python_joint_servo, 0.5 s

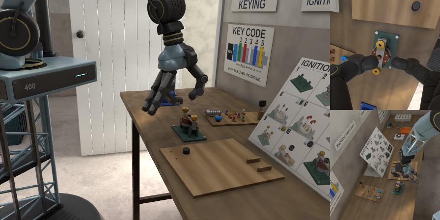R joints -50 22 -33 131 38 20 114, 567 191 126, 24 9 -97, -60 -77 -22, 22, tips 0 -24 158, 30 125 157, 0 21 160, -30 123 158. Torso joints 470. Camera 887 -555 376, -44 83 -33, 88 48 3
arm.servo_j([-0.875, 0.379, -0.584, 2.285, 0.660, 0.341, 1.992])
arm.gripper.move(0.022)
arm.move_thumb(0.000, -0.024, 0.158)
arm.move_index(0.030, 0.125, 0.157)
arm.move_middle(0.000, 0.021, 0.160)
arm.move_ring(-0.030, 0.123, 0.158)
torso.move(0.470)

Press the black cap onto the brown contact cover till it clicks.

arm.servo_j([-0.697, 0.490, -0.578, 2.198, 0.666, 0.435, 1.652])
arm.move_ring(-0.030, 0.124, 0.157)
